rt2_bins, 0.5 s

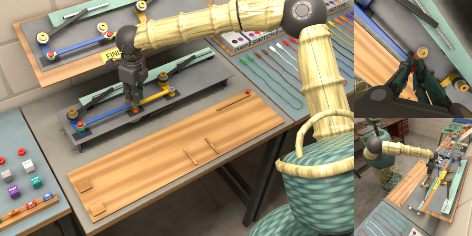R 807 -77 156, 1 -1 -100, 42 -91 1, 12. Camera -17 416 1120, 51 -42 -75, -61 -79 3

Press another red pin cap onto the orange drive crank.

0 128 127 123 130 129 128 255
